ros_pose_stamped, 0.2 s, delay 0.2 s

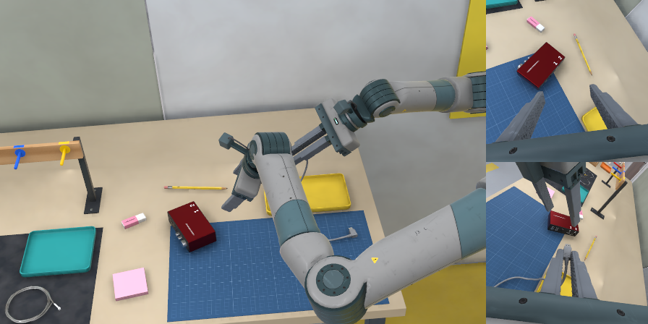R 631 360 189, 47 65 -60, 88 -34 32, 14. L 670 505 155, 57 -2 -82, 49 -80 36, 84. Camera -285 1189 1231, 61 -46 -65, -64 -77 -6
right_pose: {position: {x: 0.6307, y: 0.3600, z: 0.1893}, orientation: {x: -0.696, y: -0.563, z: -0.430, w: 0.116}}
right_gripper: {position: 0.0140}
left_pose: {position: {x: 0.6695, y: 0.5047, z: 0.1551}, orientation: {x: 0.906, y: 0.300, z: 0.281, w: 0.104}}
left_gripper: {position: 0.0842}

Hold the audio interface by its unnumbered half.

right_pose: {position: {x: 0.6308, y: 0.3599, z: 0.1892}, orientation: {x: -0.696, y: -0.563, z: -0.430, w: 0.115}}
right_gripper: {position: 0.0000}
left_pose: {position: {x: 0.6789, y: 0.5469, z: 0.1332}, orientation: {x: 0.913, y: 0.137, z: 0.375, w: 0.082}}
left_gripper: {position: 0.0963}
